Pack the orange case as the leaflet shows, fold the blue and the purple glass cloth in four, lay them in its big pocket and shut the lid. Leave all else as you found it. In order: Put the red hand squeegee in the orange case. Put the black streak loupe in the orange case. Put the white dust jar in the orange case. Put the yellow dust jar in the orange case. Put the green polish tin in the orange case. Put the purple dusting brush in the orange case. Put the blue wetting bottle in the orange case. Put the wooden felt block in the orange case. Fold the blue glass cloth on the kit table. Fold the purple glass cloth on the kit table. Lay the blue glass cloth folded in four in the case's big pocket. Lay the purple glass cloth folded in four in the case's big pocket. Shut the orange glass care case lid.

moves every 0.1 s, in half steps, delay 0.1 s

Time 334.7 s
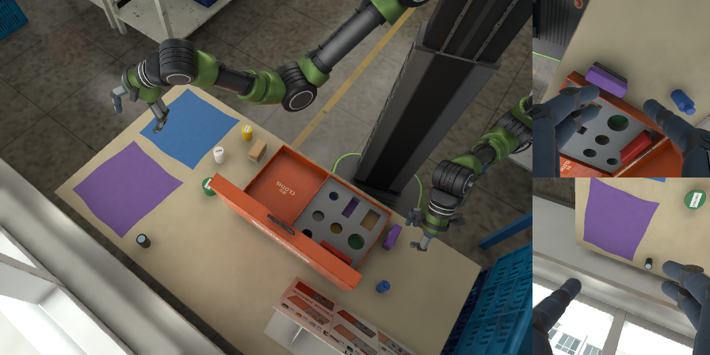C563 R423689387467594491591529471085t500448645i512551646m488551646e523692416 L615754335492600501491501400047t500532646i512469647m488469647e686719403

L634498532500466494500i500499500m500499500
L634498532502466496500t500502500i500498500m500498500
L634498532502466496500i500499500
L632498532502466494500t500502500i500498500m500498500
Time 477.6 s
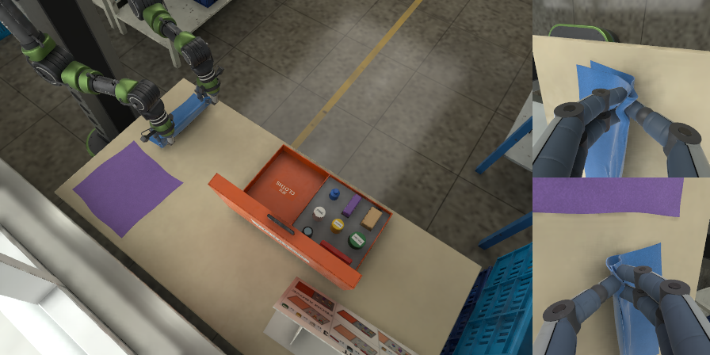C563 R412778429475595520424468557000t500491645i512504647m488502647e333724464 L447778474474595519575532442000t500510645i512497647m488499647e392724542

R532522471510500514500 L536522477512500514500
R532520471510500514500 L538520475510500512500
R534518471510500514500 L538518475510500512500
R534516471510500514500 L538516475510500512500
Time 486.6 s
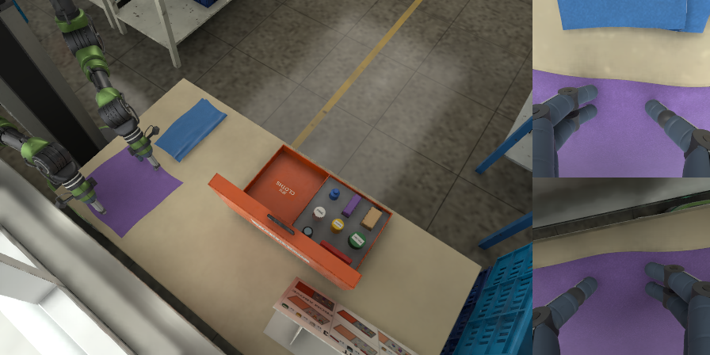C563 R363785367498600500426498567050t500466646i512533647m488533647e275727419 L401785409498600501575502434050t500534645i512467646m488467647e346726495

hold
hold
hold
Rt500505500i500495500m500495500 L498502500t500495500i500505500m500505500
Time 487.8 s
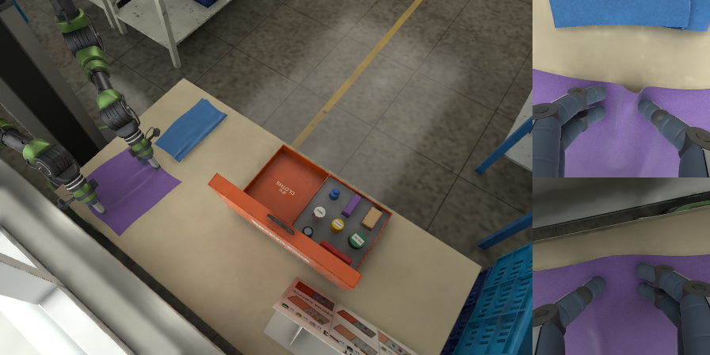C563 R363787367498600500426499567030t500475646i512523647m488523647e275727419 L401787408499600501575501434032t500526645i512477646m488477647e346726495

Rt500505500i500495500m500495500 Lt500496500i500505500m500505500
Rt500505500i500495500m500495500 Lt500496500i500505500m500505500
Rt500505500i500495500m500495500 Lt500496500m500505500
Rt500505500i500495500m500495500 Lt500496500i500505500m500505500
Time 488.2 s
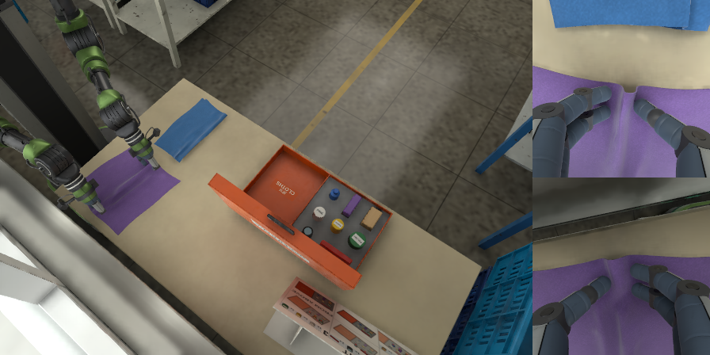C563 R363787367498600500426499567019t500481645i512517647m488517647e275727419 L401787409499600501575502434022t500521645i512482646m488483647e346726495

Rt500505500i500495500m500495500 Li500505500m500505500
Rt500505500i500495500m500495500 Lt500497501m500505500
Rt500505500i500494500m500495500 Lt500497501i500505500m500505500
Rt500505500i500494500m500495500 Lt500496500i500505500m500505500
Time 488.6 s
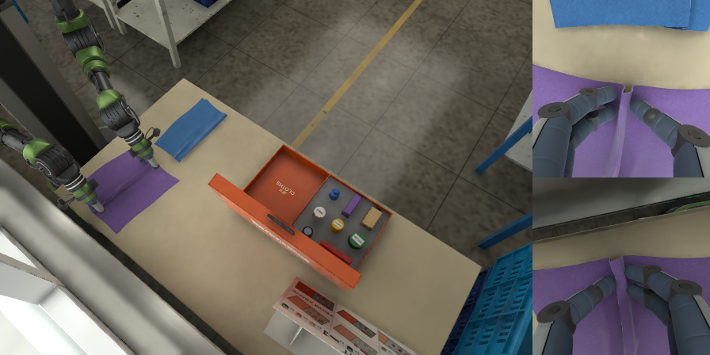C563 R363787367498600500426498567008t500487645i512512647m488512647e275727419 L401787409499600501575502434013t500517645i512487646m488488647e346726495

Rt500505500i500494500m500495500 Lt500495500m500505500
Rt500503500i500493499m500495500 Lt500495500i500505500m500505500
Rt500500499i500498499m500494500 Li500505500m500505500
Rm500494500 Lt500496500m500505500
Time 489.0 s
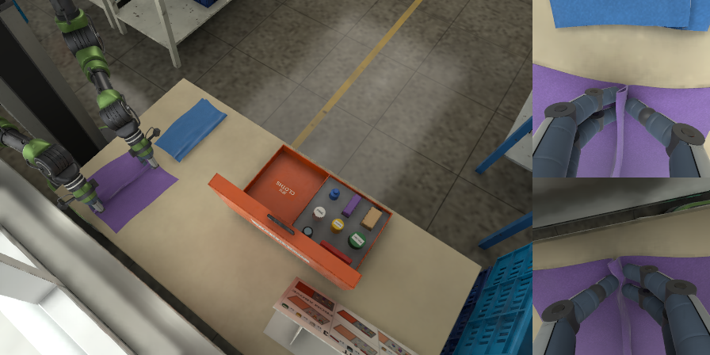C563 R363787367498600500426498567003t500488646i512510648m488507647e275727419 L401787409499600501575502434002t500512645i512492646m488493647e346726495

Rm500494499 Lt500496500i500505500m500505500
Rt500510497i500491497m500495497 Lt500495500i500505500m500505500
Rt500517493i500486494m500491494 Lt500499500i500506500
Rt500522489i500482492m500486492 Lt500494498i500505498m500506498
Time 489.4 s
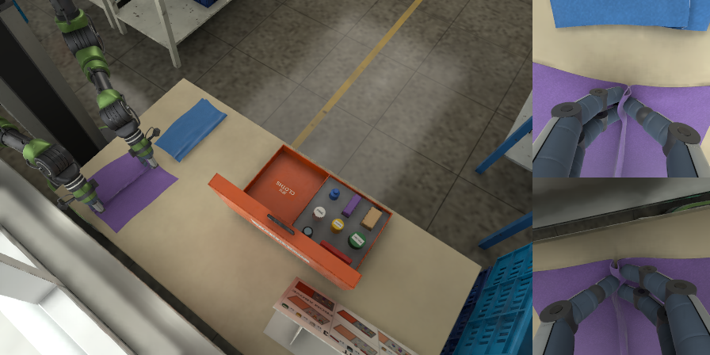C563 R363787367498600500426498567000t500490645i512507646m488503647e275727419 L401787408499600501575502434000t500511646i512495648m488496648e346726495

Rm500485492 Lt500485493i500511494m500513493
Lt500478488i500516491m500518490
Lt500476487i500518490m500519489
Li500517491m500518490
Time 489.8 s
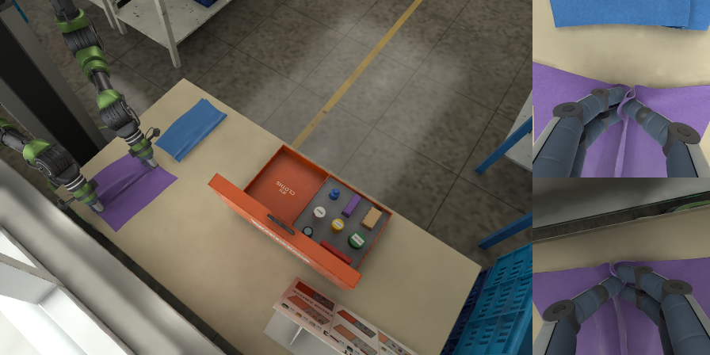C563 R363787367498600500426498567000t500493644i512504645m488504646e275727419 L401787408498600501575502434000t500509645i512496647m488498647e346726495

Lt500478489
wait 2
R496486502 L496488506
R494470504 L494472508
R490452506 L492454508
R488444508 L490444510
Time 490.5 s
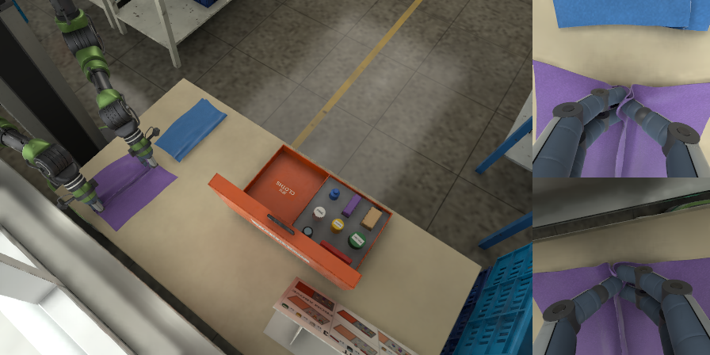C563 R363786367498600501426498567000t500493644i512504645m488504646e275727419 L400786409498600501575502434000t500509645i512496647m488498647e346727495

R484442510 L488444512
R482444514 L484446516
R478448518 L478450520
R474452522 L474454524
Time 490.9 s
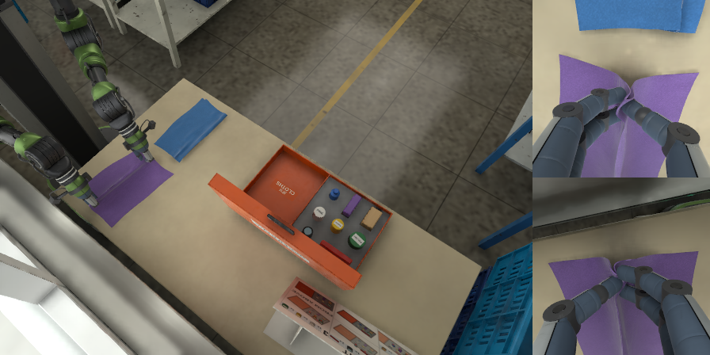C563 R361777368499600501426498567000t500493644i512504645m488504646e273728420 L399777410498600501575502434000t500509645i512496647m488498647e345727497

R468454525 L470456528
R466456529 L468458529
R464458529498500500500 L465460531500500498500
R463460531 L465460531
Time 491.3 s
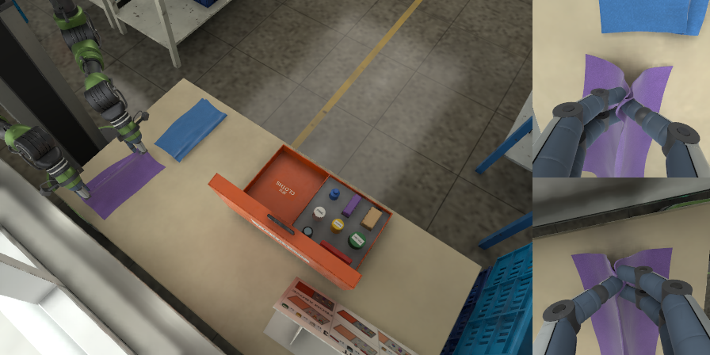C563 R357770372499600501426498567000t500493644i512504645m488504646e269728422 L394770414498600501575502434000t500509645i512496647m488498647e342727501

R464460529 L463460533
R464458529 L463460531
R464458529 L463460531500498500500
R464458529500500500500 L465460531
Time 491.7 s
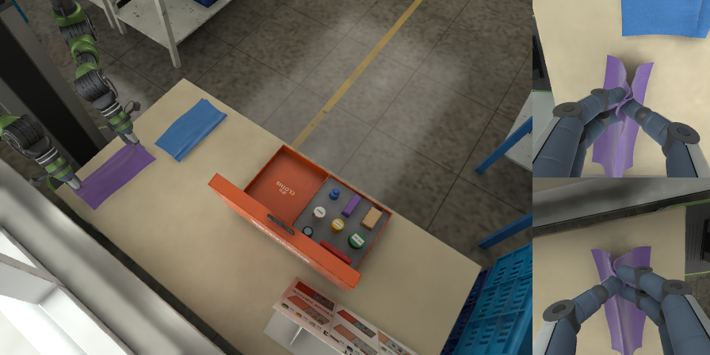C563 R352764377499600500426499567000t500493644i512504645m488504646e263727425 L389764419499600501575501434000t500509645i512496647m488498647e339728506

R464460529 L465460531498500500500
R464462529 L468462529
R468464525 L470466528
R472470522498500500500 L476472524
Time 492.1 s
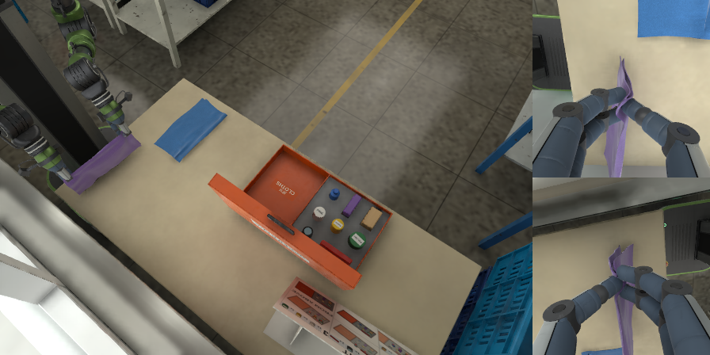C563 R346758381500600500426500567000t500493644i512504645m488504646e258727427 L383758423499600500575500434000t500509645i512496647m488498647e337728511

R482480514 L484480516
L490490510
R494494504500500500500
hold
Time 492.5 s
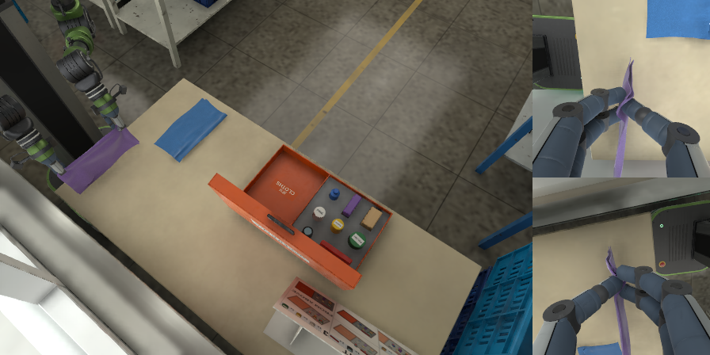C563 R343754384500600500426500567000t500493644i512504645m488504646e255726428 L380754426499600499575500434000t500509645i512496647m488498647e336727513

R498498502
hold
hold
hold
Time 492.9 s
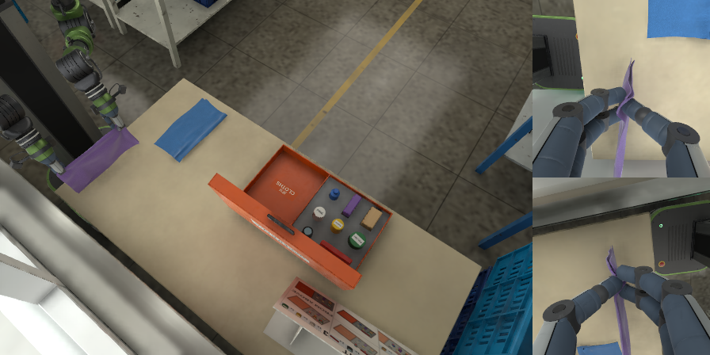C563 R343754384500600500426500567000t500493644i512504645m488504646e255726428 L380754426499600500575500434000t500509645i512496647m488498647e336727513

hold
hold
hold
hold
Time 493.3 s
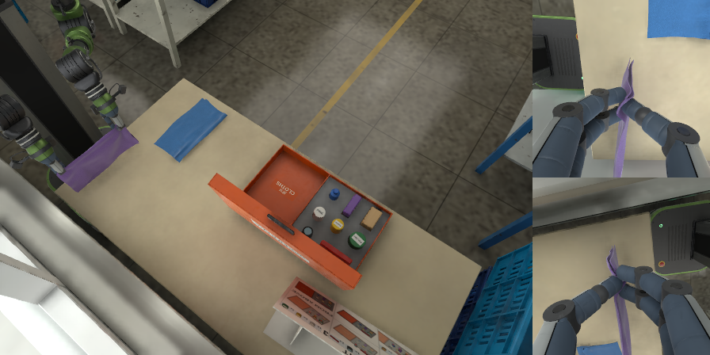C563 R343754384500600500426500567000t500493644i512504645m488504646e255726428 L380754426499600500575500434000t500509645i512496647m488498647e336727513

hold
hold
R508508494502500502500 L510510494502500500500
R516520486504500504500 L518520486504500504500
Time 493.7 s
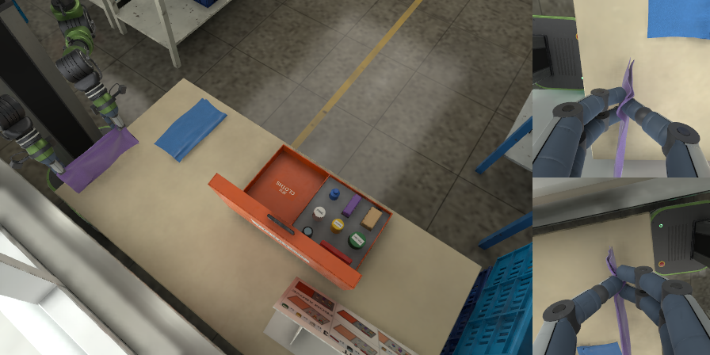C563 R343754384500600500426500567000t500493644i512504645m488504646e255726428 L380754426499600500575500434000t500509645i512496647m488498647e336727513

R524528478508500506500 L526530480508500506500
R526534474508502508500 L528534476508500508500
R528534472508502508500 L530534474508498508500
R528534474508502508500 L530534474508498508500
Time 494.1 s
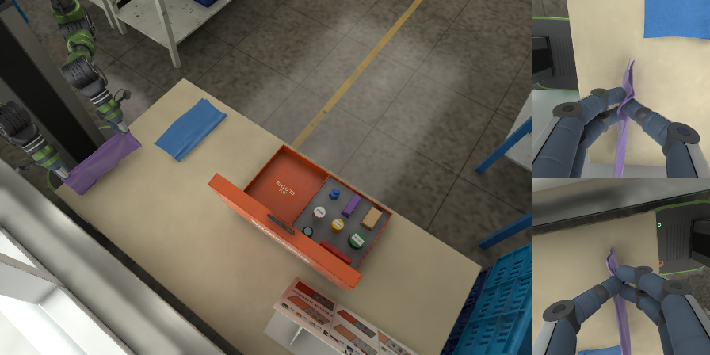C563 R346758381497600503426496567000t500493644i512504645m488504646e260727426 L383758423496600503575505434000t500509645i512496647m488498647e338728508

R528534474508500508500 L530534474508500508500
R528534474508500508500 L530536476508500508500
R528534474508500508500 L530536476508500508500
R528534474508502510500 L530536476508500508500
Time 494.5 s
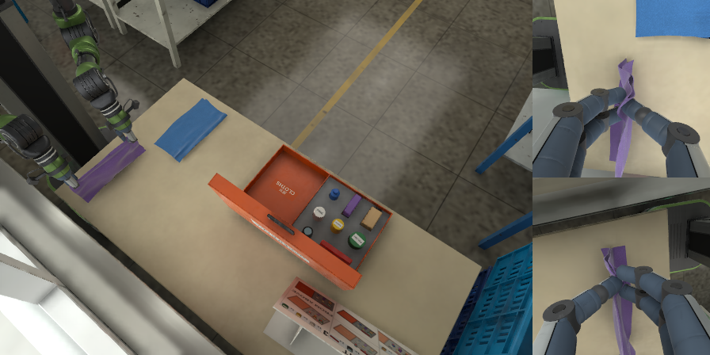C563 R351763377492599508427489567000t500493644i512504645m488504646e268728423 L388763419492599507575511435000t500509645i512496647m488498647e342727502

R528534472508502510500 L530534474508500508500
R530532472508502510500 L532534475508500510500
R530532472508500510500 L532534475508500510500
R530530472508500510500 L532532473508500510500
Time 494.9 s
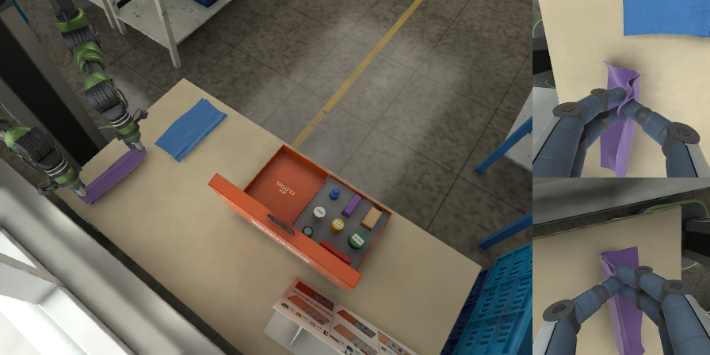C563 R355769373487598513428482567000t500493644i512504645m488504646e275727419 L392769415487598512574518435000t500509645i512496647m488498647e346726495

R530530472510500510500 L532530473510500512500
R530528470510500512500 L532530473510500512500
R532528471512500512500 L534530473512500512500
R532528471512500512500 L534528473512500512500
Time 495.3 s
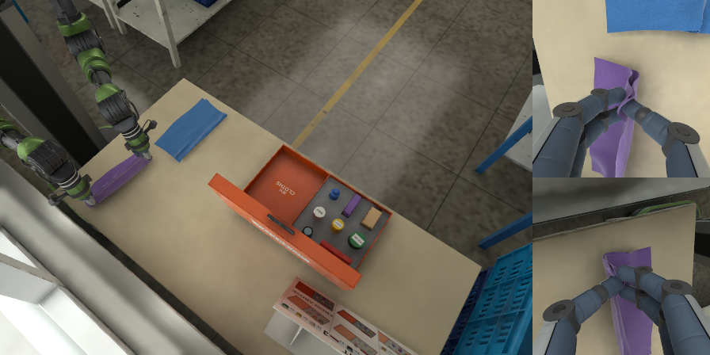C563 R360774369481597518429474566000t500493644i512504645m488504646e284726414 L397774411480597517573526436000t500509645i512496647m488498647e351724487

R534528471512500512500 L534528473512500514500
R534526471512500512500 L534526473512500514500
R535524469512500512500 L536526471512500514500
R533526467512500514500 L537526469512500512500
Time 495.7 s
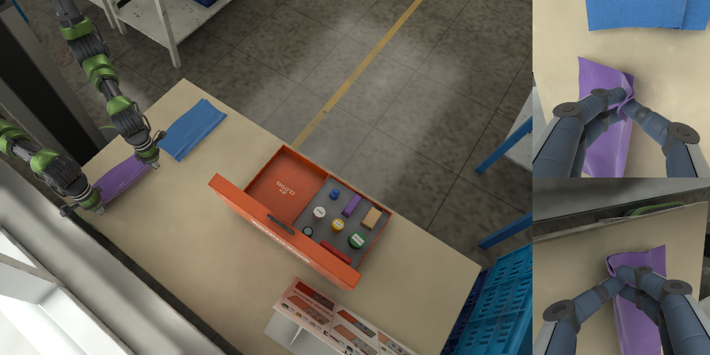C563 R366778365474594524431465564000t500493644i512504645m488504646e294723407 L402779406473593523570536438000t500509645i512496647m488498647e358720477

R535528463516500512500 L539524467512500512500
R531528460518500512500 L537522465510500512500
R529526460520500510500 L535518465510500510500
R525522462524500508500 L529512468508500510500
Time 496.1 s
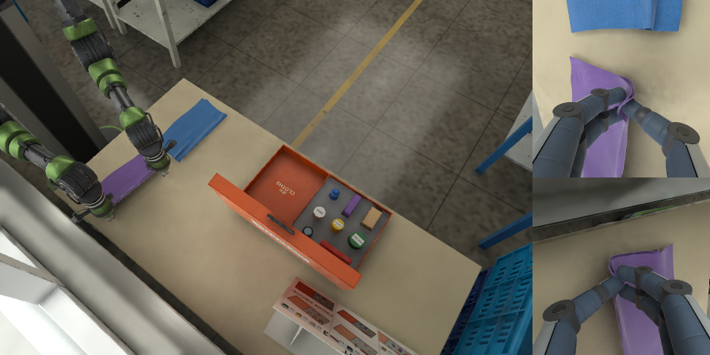C563 R372781361467591525435459564000t500493644i512504645m488504646e304718401 L408783402466589529567545441000t500509645i512496647m488498647e367713466

R514512470 L518506480506500506500
hold
hold
hold
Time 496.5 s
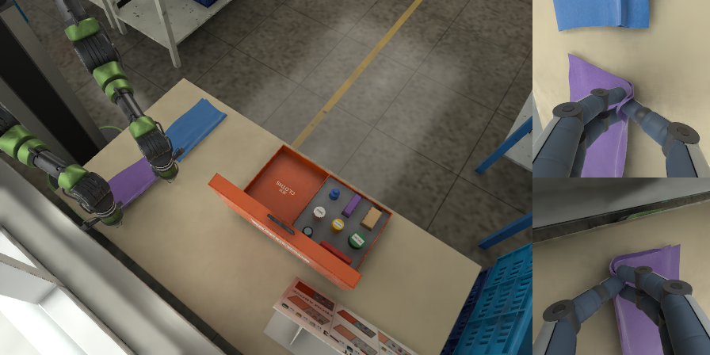C563 R376784358462588527437454563000t500493644i512504645m488503646e312713397 L413784399462586533565550443000t500509645i512496647m488498647e373705458

hold
hold
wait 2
L496498496
L496500494
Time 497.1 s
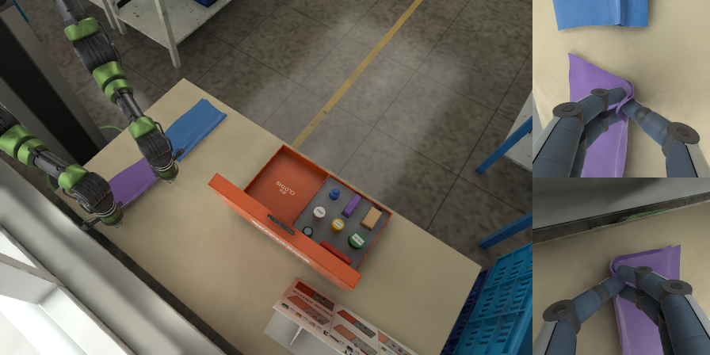C563 R376784358462588527437454563000t500493644i512504645m488503646e312713397 L413784398462587533565550443000t500509645i512496647m488498647e374705458

hold
hold
hold
L496498498t500479489
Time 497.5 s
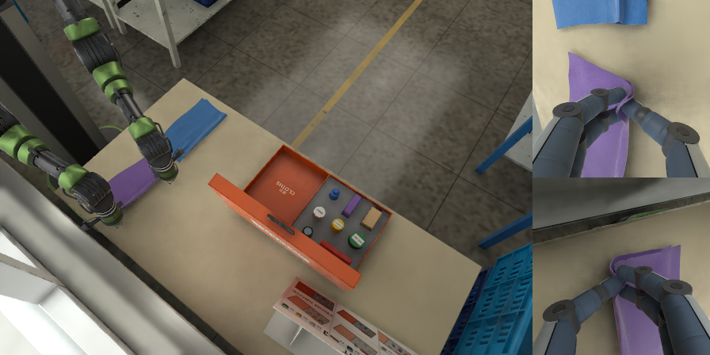C563 R376784358462588527437454563000t500493644i512504645m488503646e312713397 L412784398462587533565550443000t500509645i512496647m488498647e374705458

Rt500513493i500492495m500490494 Lt500484492i500512494m500512494
Rt500500498i500503499m500503498 Lt500498497i500498498m500498498
Rt500489501i500513501m500513500 Lt500509500i500487499m500487499
Rt500486502i500515502m500515501 Lt500512501i500485500m500483500
Rt500486503i500514502m500515502 Lt500513502i500485501m500483501
Rt500494501i500507501m500507501 Lt500506501i500492501m500491501
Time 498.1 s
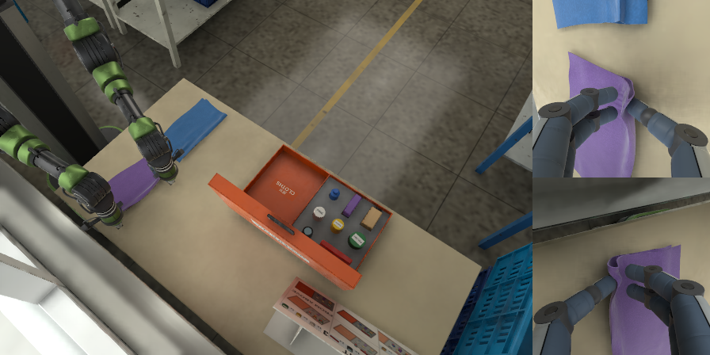C563 R376784358462588527437454563015t500483645i512515646m488515646e312713397 L412784398462587533565550443014t500517645i512485646m488487646e374705458

Ri500502500 Li500498500
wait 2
R504498488514500492500 L504496492496500496500
R518496490510500488500 L510494486492500490500
R530492494506500482500 L516492482488500486500
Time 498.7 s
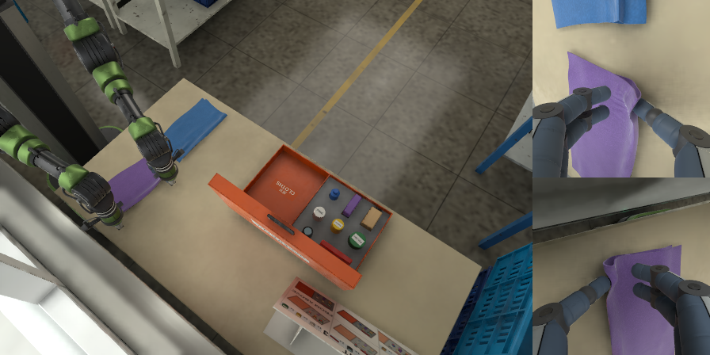C563 R376784357463589526437455563023t500479645i512519647m488519647e312713397 L413784397463587532565549442023t500521646i512481646m488481647e374705458

R536486501500500480500t500499500i500501500m500501500 L518488482486500482500t500501500i500499500m500499500
R532480509496500478500 L516482486484500482500
R526470514490500480500t500498500i500502500m500502500 L510472494484500482500t500502500i500498500m500498500
R514462516486500480500 L504464504482500482500
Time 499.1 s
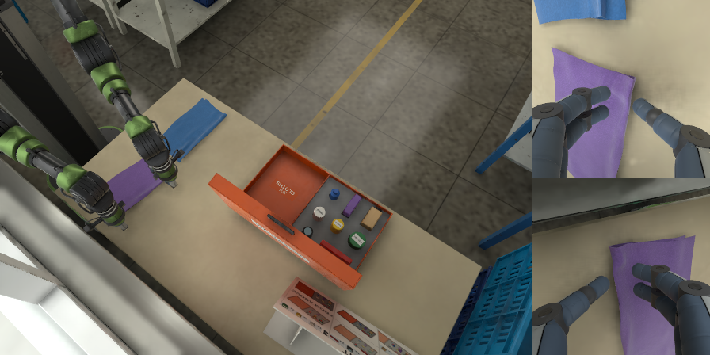C563 R382783356472593525433462564024t500479645i512520647m488520647e311714397 L416783394471592525569538439024t500521646i512480646m488480647e371708460

R504456516484500482500t500498500i500503500m500502500 L498458508482500482500t500502500i500497500m500498500
R498456516484500482500i500502500m500502500 L494454510482500482500m500498500
R496456516484500482500t500497500i500504500m500503500 L490454512484498482500t500503500i500496500m500497500
R490460524486500482500m500503500 L482458518486498484500t500503500m500497500
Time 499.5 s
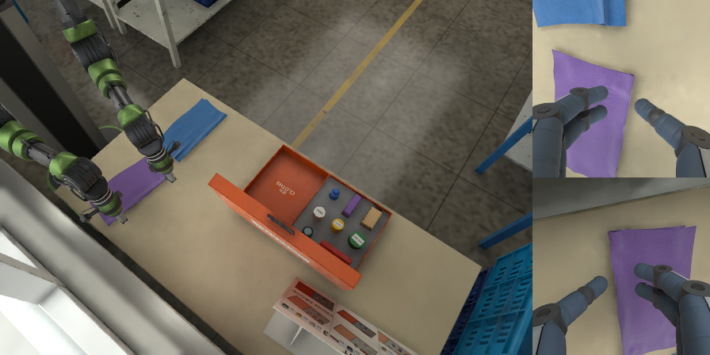C563 R383776359482597517429475566028t500477645i512522647m488522647e306718402 L416776395481597516573525436028t500523646i512478646m488478647e366714468

R483464534488498484500t500496500i500504500m500504500 L474464524486498486500t500504500i500497500m500496500
R475470546492498486500i500503500 L463470533488498490500t500503500i500497500
R471474554494496488500t500496500i500503500m500504500 L455474539488498492500t500504500i500497500m500496500
R469476558494496488500t500496500i500504500m500504500 L449476543488498492500t500504500i500496500m500496500
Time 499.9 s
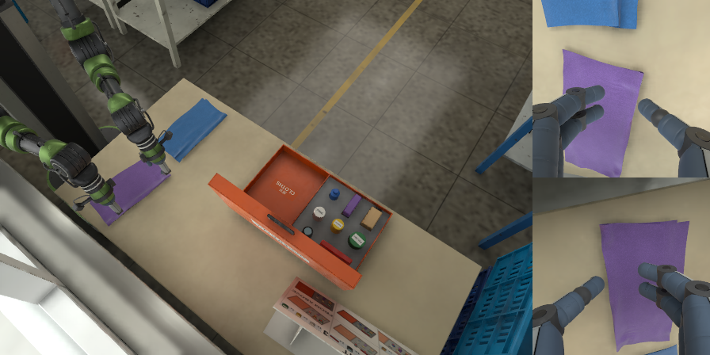C563 R381771364490599510427486567036t500473645i512526647m488526647e298722408 L412771398488599508575514435036t500527646i512474646m488474647e359720476

R469476560494496488500t500496500m500504500 L449476543488498494500i500496500m500496500
R469476558494496488500t500496500i500504500m500504500 L449478543488498494500t500504500i500496500m500496500
R469478558496496488500t500497500i500504500m500504500 L451478541490500494500i500496500m500496500
R471482550496496490500t500497500 L455482537490500494500t500503500
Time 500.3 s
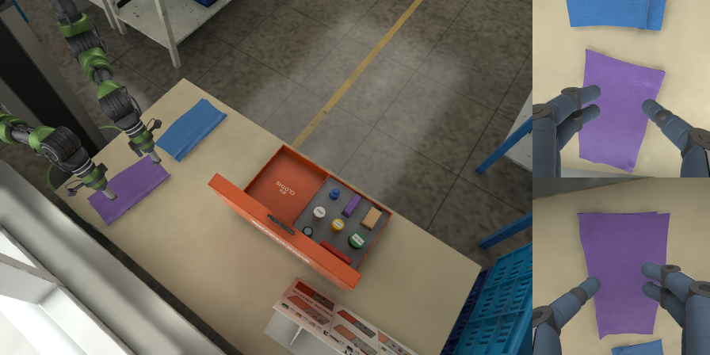C563 R376767373497600507425493566045t500468645i512530647m488530647e288725414 L405767405492600501576507436045t500531646i512470647m488470647e352724487

R475484542498498492500 L463484531492500496500
R484490528498498494500 L476488522
R492494516 Li500499500
L494498504
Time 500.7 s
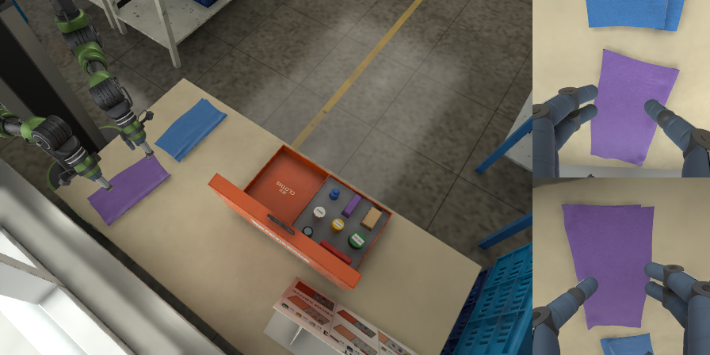C563 R373765379502600505424498565049t500466645i512532647m488532647e280727418 L399765409495600497576502435049t500533646i512468647m488468647e346726495

hold
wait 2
L498498502
hold
L500498504
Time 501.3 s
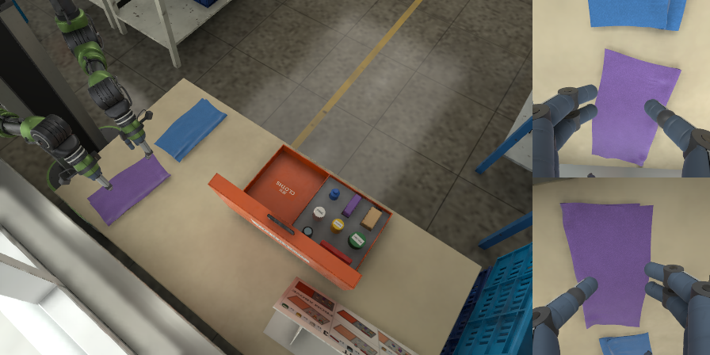C563 R373765379502600505423498564049t500466645i512532647m488532647e280727418 L399765409494600497576503435049t500534646i512467646m488467647e346726495

L500498506
hold
hold
hold
hold
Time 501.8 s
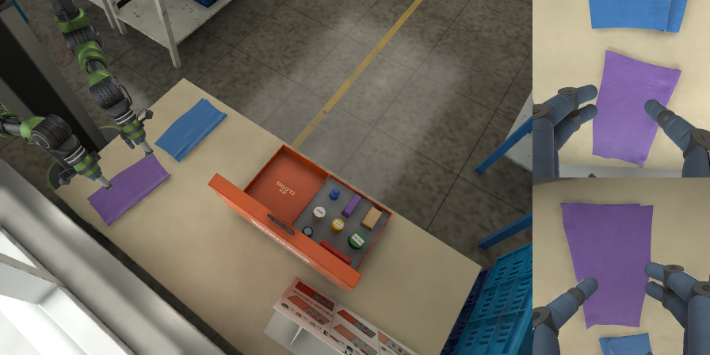C563 R373765379502600505423498564049t500466645i512532647m488532647e280727418 L399765410494600497576503435049t500534646i512467646m488467647e346727496

B499504499
B498513496
B497525493
B495537491
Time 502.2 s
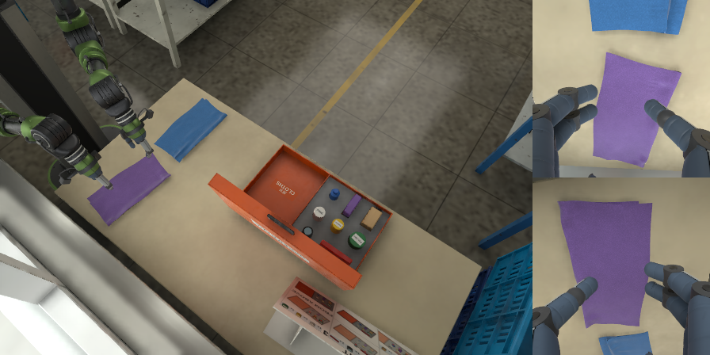C563 R373765381502600506424498565049t500466645i512532647m488532647e280727420 L400765411495600498576503435049t500534646i512467646m488467647e347727497

B494547489
B493555486
B492560484
B492564483
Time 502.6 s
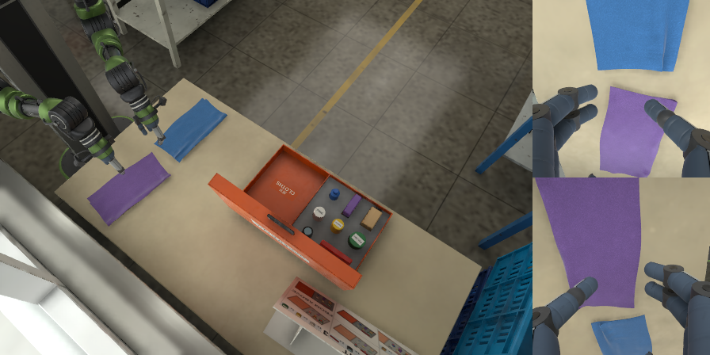C563 R382765397502600505426498568049t500466645i512532647m488532647e289727436 L409765426494600498573503432049t500534646i512467646m488467647e357727511

B492566483
B492566483
B492564483
B492560484
